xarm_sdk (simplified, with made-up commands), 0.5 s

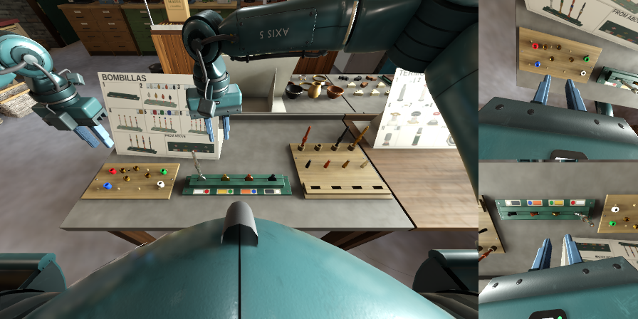R 425 54 213, 1 1 -100, -23 97 0, 28. L 421 377 190, 0 0 -100, 0 -100 0, 30. Base. Head 0 50. Camera 106 0 492, 64 0 -77, 0 -100 0
right.set_servo_cartesian([425.4, 54.5, 212.7, 179.8, 0.4, -167.0])
right.set_gripper_position(213)
left.set_servo_cartesian([420.6, 377.1, 190.0, -179.7, -0.1, 0.0])
left.set_gripper_position(230)
base.move(0.0, 0.0, 0.0)
head.move(0.1, 49.9)

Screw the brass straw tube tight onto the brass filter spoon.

right.set_servo_cartesian([460.2, -67.8, 205.2, 180.3, 0.1, -138.4])
left.set_servo_cartesian([420.9, 377.0, 189.7, -179.7, -0.1, 0.1])
base.move(-0.3, -0.2, 0.0)
